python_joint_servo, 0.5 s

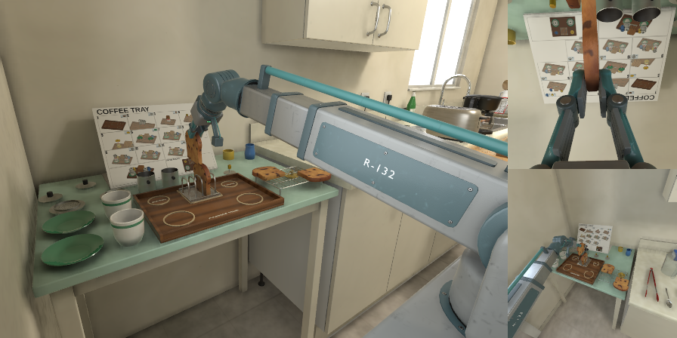R joints -8 102 71 71 -9 -52 -169, 809 83 222, 78 -1 -63, 1 100 0, 12. Torso joints 616. Base. Camera 20 427 398, 77 -55 -33, -58 -82 1
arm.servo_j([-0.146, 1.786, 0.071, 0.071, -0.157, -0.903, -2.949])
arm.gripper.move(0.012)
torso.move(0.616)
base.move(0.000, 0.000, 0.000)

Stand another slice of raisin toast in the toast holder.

arm.servo_j([-0.157, 1.683, 0.067, 0.067, -0.202, -0.811, -2.932])
arm.gripper.move(0.009)
